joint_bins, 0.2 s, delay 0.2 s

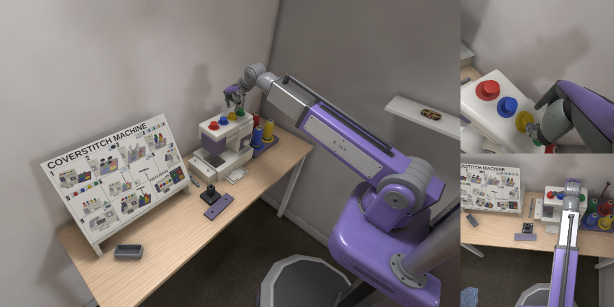R joints 8 100 130 -6 -64 -4, 753 -102 340, -3 -14 -99, 100 -9 -1, 13, tips 15 25 122, 15 70 123, 7 36 87, -9 31 78, -18 32 70. Torso joints 694. Base. Camera 203 705 921, 41 -63 -66, -79 -61 8

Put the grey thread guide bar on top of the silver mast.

111 129 117 114 125 142 37 128 128 128 128 128 128 128 128 128 128 128 128 128 128 128 128 128 128 128
